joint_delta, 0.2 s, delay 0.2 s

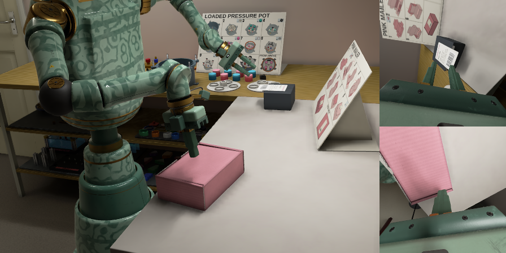R joints 59 46 -65 101 88 -104 0, 501 -249 931, 21 -4 -98, 97 -13 21, 0. L joints 83 100 -123 119 -10 -32 25, 385 510 932, 79 13 -60, -60 -10 -80, 30. Torso joints 382. Base. Camera 1043 -1250 1480, -44 81 -38, 89 45 -8

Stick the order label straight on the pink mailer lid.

R500500500502500499502500 L502500497500494497505500 B497510507
